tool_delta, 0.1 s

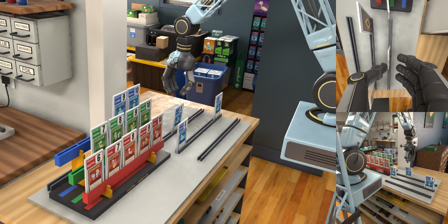R 72 520 1437, -6 100 3, -86 -7 51, 22, tips 0 -24 176, 30 21 178, 0 21 178, -30 22 178. Base. Camera 743, 2 40 92, 100 -5 0

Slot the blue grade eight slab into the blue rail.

R494497534500499500501t500500500i500500500m500500500r500500500 B500500500
